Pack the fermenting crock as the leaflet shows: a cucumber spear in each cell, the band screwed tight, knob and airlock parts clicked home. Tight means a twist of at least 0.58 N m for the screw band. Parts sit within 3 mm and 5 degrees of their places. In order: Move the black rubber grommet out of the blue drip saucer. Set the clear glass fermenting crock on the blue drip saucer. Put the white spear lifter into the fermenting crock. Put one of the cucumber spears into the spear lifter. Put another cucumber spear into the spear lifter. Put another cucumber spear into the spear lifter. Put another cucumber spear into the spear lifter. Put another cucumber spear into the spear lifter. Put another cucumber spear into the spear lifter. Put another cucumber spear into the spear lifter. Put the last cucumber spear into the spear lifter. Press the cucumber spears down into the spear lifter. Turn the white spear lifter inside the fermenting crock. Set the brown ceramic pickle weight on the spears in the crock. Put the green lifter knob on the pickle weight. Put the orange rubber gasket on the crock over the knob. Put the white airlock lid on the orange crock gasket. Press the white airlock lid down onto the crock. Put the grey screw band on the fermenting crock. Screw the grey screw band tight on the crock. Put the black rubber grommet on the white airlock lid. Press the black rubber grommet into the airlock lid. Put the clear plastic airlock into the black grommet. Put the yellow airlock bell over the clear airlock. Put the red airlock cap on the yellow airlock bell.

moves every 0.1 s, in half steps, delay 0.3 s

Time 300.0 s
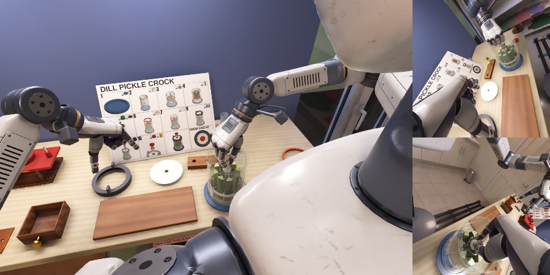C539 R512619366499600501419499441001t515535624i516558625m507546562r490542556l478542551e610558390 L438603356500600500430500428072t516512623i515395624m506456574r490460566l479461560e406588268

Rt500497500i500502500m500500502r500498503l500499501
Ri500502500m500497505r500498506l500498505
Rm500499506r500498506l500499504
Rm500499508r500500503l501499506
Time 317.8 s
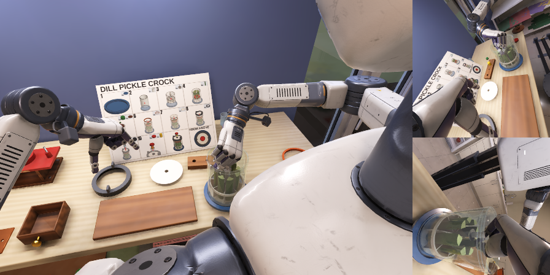C539 R505624366445583490512497401000t513542624i517551625m506545563r490543556l478542551e606580390 L438603356500600500430500428072t516512623i515395624m506456574r490460566l479461560e406588268

R500504500
R501504494506498501500i503485494
R502504492508500502500i502487496
R503500495508500502500
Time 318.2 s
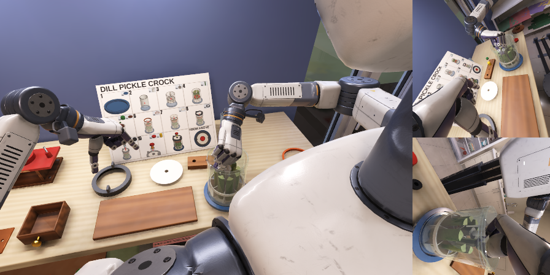C539 R505624366446583485524497403000t513542624i517551625m506545563r490543556l478542551e602581390 L438603356500600500430500428072t516512623i515395624m506456574r490460566l479461560e406588268

R502496499
R500482500e497482503
R500474500
R500480500
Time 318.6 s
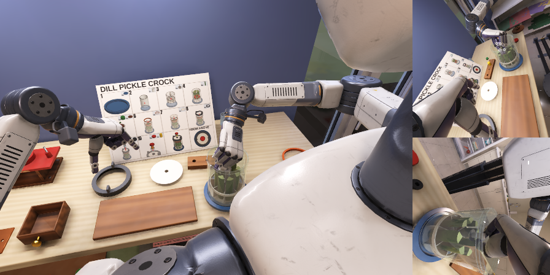C539 R506624365445583488524502403000t513542624i517551626m506545563r490543556l478542551e603580390 L438603356500600501430500428072t516512623i515395624m506456574r490460566l479461560e406588268

hold
hold
hold
hold
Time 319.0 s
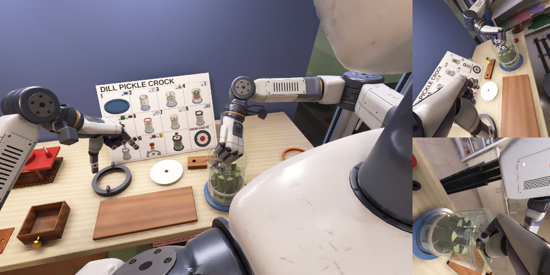C539 R505621365445583488524502403000t513542624i517551626m506545563r490543556l478542551e603577391 L438603356500600501430500428072t516512623i515395624m506456574r490460566l479461560e406588268

hold
R500500498
hold
hold
hold
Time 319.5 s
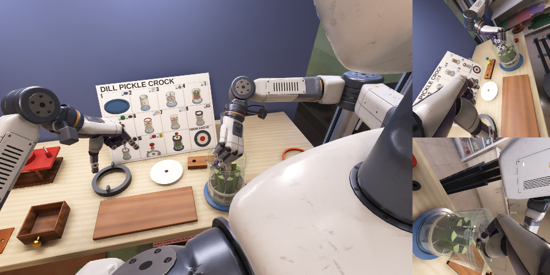C539 R505621365445583488524502403000t513542624i517551626m506545563r490543556l478542551e603577391 L438603356500600500430500428072t516512623i515395624m506456574r490460566l479461560e406588268

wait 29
R500504502500498500500
R501508502
R501514502
R502518500
R500516500
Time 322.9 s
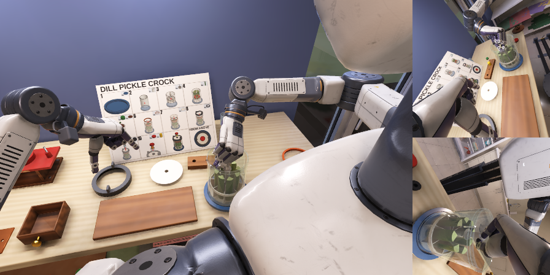C539 R505621365445583488524502403000t513542624i517551626m506545563r490543556l478542551e603577391 L438603356500600500430500428072t516512623i515395624m506456574r490460566l479461560e406588268

R500514500
hold
R500506500
R499502498504500499500
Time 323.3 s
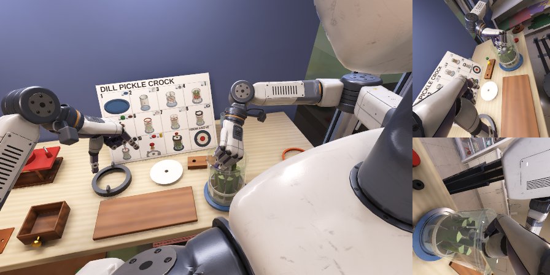C539 R506624365445583487525502403000t513542624i517551626m506545563r490543556l478542551e603579390 L438603356500600500430500428072t516512623i515395624m506456574r490460566l479461560e406588268

R499500494506500499500t503512496
R500500492506498499500t503508498i502489496m500500501r500500501l500499501
R499500494506496499500t503509497i502491497m500500502r500499502
R499500498504488501500t503510497l501499502
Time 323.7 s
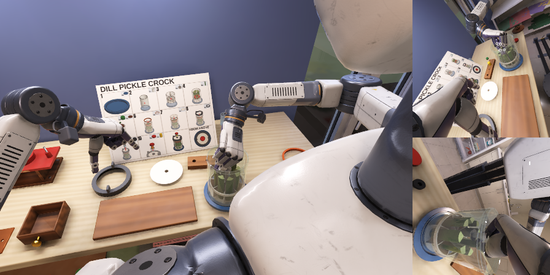C539 R506625365445583489525503403000t513542624i517551626m506545563r490543556l478542551e603579390 L438603356500600500430500428072t516512623i515395624m506456574r490460566l479461560e406588268

R498500501502482500500t503509497i501493497l501500501
R497500503498486500500t502505499i500496499m500499502r500500501l501499501
Rt502506498i500495498m500499503r500499502l500499502
R501502506494498499500t502508498i501492498m500499502l500499501
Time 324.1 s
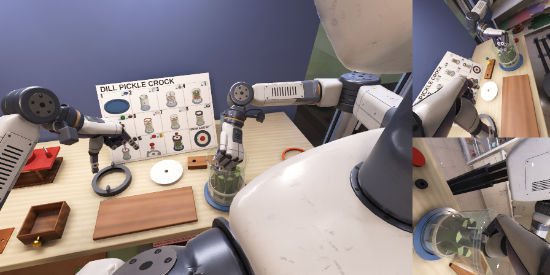C539 R506625364446583489530507405000t513541625i518551626m506545565r490542558l478541553e602578391 L438603356500600500430500428072t516512623i515395624m506456574r490460566l479461560e406588268

R500500508492500500500t502509497m500501500r499500500
R500496508m500501498r500501499l500501499
R499490504t502508498i501491497m500500499
R500480502t503509497i502490496e501482502
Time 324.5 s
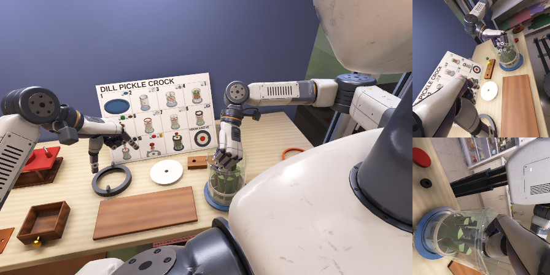C539 R505625365447583484534504406000t513541625i517551626m506544567r490541560l478540554e599579391 L438603356500600500430500428072t516512623i515395624m506456574r490460566l479461560e406588268

R500474500t503511497i502489496m500500499r500500499l501500499
R500480500t503512496i502488496m500501498r500501498
Ri501491497l500501499
Rt502506498i500496499r499500500l500501500
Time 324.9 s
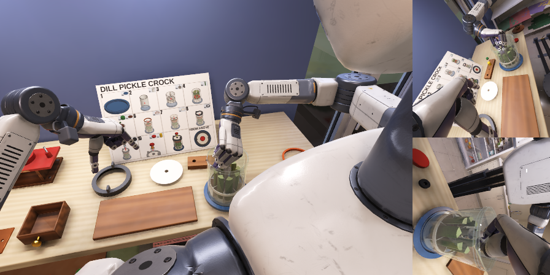C539 R505622365447583483534502406000t513541625i517550625m506544566r490542559l478541553e599579391 L438603356500600500430500428072t516512623i515395624m506456574r490460566l479461560e406588268

Rt502503499i500501500m500499504r500498503l500499503
Rm500498506r500498506l501498505
Rt502504499i500499500m500499507r500499506l501498505
Rt502504499i500501500m500500505r500499504
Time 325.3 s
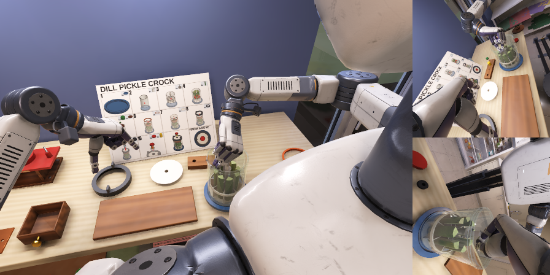C539 R505620365447583483534502406000t513540625i517550625m506545564r490542558l478542552e599577391 L438603356500600500430500428072t516512623i515395624m506456574r490460566l479461560e406588268

Rt502505499i500499500m500500504r500500503l500500502
Rt503515495i502487495m500500499r500500498l500500499
Rm500500497l500500497
hold
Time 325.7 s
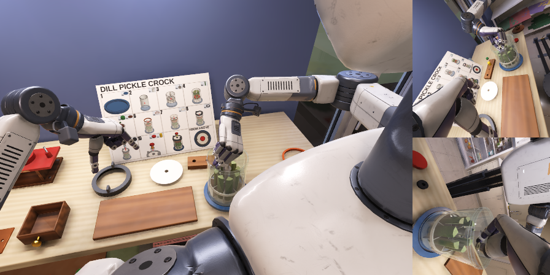C539 R505620365447583483534502406000t514540625i517552626m506544572r490540564l479539558e599577391 L438603356500600500430500428072t516512623i515395624m506456574r490460566l479461560e406588268

Rm500500497r500500497l501501498
Rm500500497l501501498
Ri502488496m500500497r500500497l501501498
Rm500500497r500501497l500500498
Rt503511496i502489496m500500497l500500498
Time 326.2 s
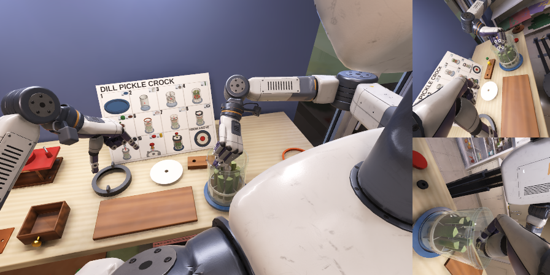C539 R505621365447583483534502406000t513542625i517551625m506544568r490541560l479540555e599577391 L438603356500600500430500428072t516512623i515395624m506456574r490460566l479461560e406588268

Rt502502500i500499500m500501499r500501500l500501500
Rt502502500i500501500m500500504r500500503l500500503
Rm500500506r500499505l500499505
Rt502507498i501496499m500499506r500499505
Rt502504499i500501500m500500504r500499504l500499503
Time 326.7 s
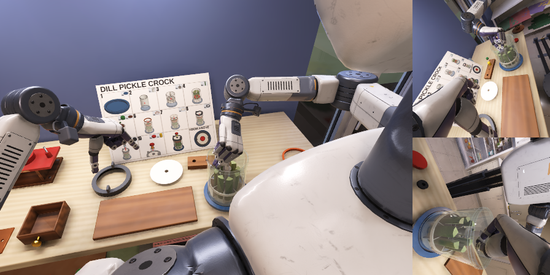C539 R505621365447583483534502406000t513540625i517550625m506544565r490541558l479541552e599577391 L438603356500600500430500428072t516512623i515395624m506456574r490460566l479461560e406588268

Ri500501500m500500503l500500502
Rt502507498i500496499m500500501
Rt501503499i499500500m500500501
Rt502504499i500499500r500500501
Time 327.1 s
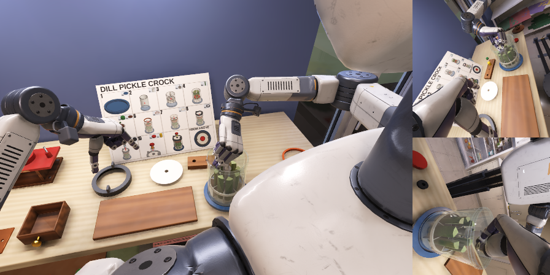C539 R505621365447583483534502406000t514540625i517551625m506543572r490540564l479539558e599577391 L438603356500600500430500428072t516512623i515395624m506456574r490460566l479461560e406588268

Rt502512496i502490496m500500498r500501498l501500499
Ri502489496m500500497r500500497l501500497
Rt502512496m500500497
Rt503514495i502488495m500500497r500500497
Rm500500497r500500497l500500498
